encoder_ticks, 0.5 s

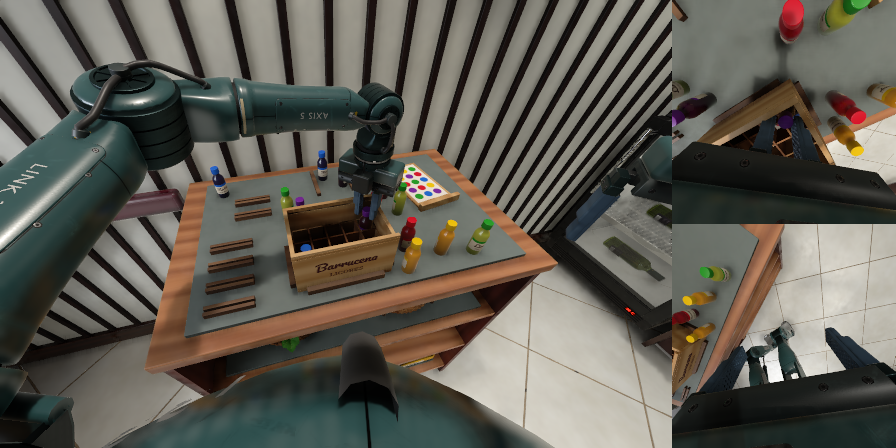R joints 135 77 -113 122 -71 103 -110, 335 -335 231, 0 0 -100, -43 -90 0, 110. L joints 99 4 -103 69 -77 82 -142, 512 -21 109, 1 0 -100, -42 -91 -1, 23. Torso joints 386. Base. Head 5 45. Camera 110 7 466, 70 6 -71, 9 -100 0
3588,2928,757,3437,1242,3217,798,110,3174,2099,874,2836,1166,2978,437,23,386,0,0,2048,2105,2561

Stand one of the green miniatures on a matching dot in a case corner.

3588,2927,757,3437,1243,3218,798,110,3238,2114,915,2823,1208,3051,447,23,386,0,0,2048,2103,2561
